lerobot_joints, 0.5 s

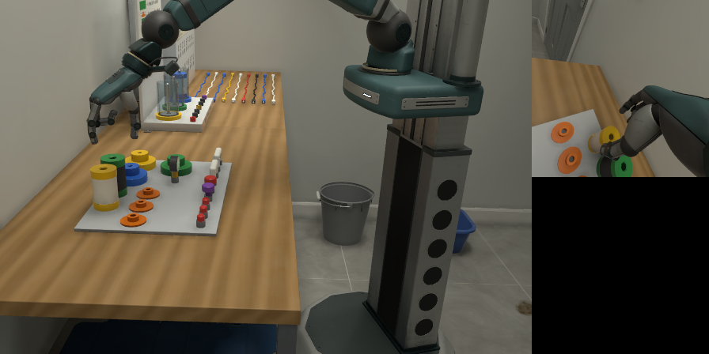R joints -14 54 68 22 0, 765 196 181, 0 0 -100, 97 25 0, 44, tips 15 6 124, 15 87 125, 6 44 74. Torso joints 727. Base. Camera 757 1298 518, -26 -89 -37, -96 27 3
{"j1.pos": -14.3, "j2.pos": 53.8, "j3.pos": 67.6, "j4.pos": 21.8, "j5.pos": 0.0, "grip.pos": 46, "thumb_x.pos": 14.8, "thumb_y.pos": 6.1, "thumb_z.pos": 124.3, "index_x.pos": 15.0, "index_y.pos": 87.4, "index_z.pos": 125.4, "middle_x.pos": 6.2, "middle_y.pos": 43.5, "middle_z.pos": 74.1, "t1.pos": 727.4, "forward.pos": 0.0, "left.pos": 0.0, "turn_left.pos": 0.0}

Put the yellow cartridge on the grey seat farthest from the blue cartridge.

{"j1.pos": -12.0, "j2.pos": 62.1, "j3.pos": 60.9, "j4.pos": 20.2, "j5.pos": -0.1, "grip.pos": 46, "thumb_x.pos": 14.9, "thumb_y.pos": 5.7, "thumb_z.pos": 124.3, "index_x.pos": 15.0, "index_y.pos": 87.6, "index_z.pos": 125.4, "middle_x.pos": 6.3, "middle_y.pos": 43.5, "middle_z.pos": 74.3, "t1.pos": 727.4, "forward.pos": 0.0, "left.pos": 0.0, "turn_left.pos": 0.0}
